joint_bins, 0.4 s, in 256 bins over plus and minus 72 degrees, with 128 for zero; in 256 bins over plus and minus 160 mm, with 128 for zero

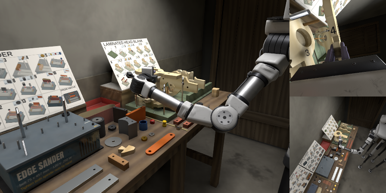R joints -73 44 56 86 57 80 -19, 767 135 1013, 40 -92 -2, -1 -3 100, 18. Torso joints 687. Base. Camera 110 920 1248, 64 -69 -33, -74 -67 -2

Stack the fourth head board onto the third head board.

128 125 129 121 128 132 136 0 128 128 128 128
